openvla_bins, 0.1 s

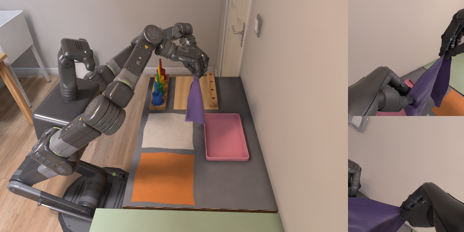R 87 -160 923, 36 70 61, 93 -26 -25, 0, tips 16 45 124, 22 54 127, 5 50 126, -12 46 122, -28 49 109. L 99 -181 1067, -16 99 4, -92 -17 36, 0, tips 15 -42 125, 24 -49 125, 6 -49 125, -10 -43 56, -22 -42 51. Base. Camera 891, -4 -74 -67

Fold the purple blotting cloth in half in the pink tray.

128 128 128 128 128 128 0 128 128 128 128 128 128 128 128 128 128 128 128 128 128 128 128 128 128 128 128 128 0 128 128 128 128 128 128 128 128 128 128 128 128 128 128 128 128 128 128
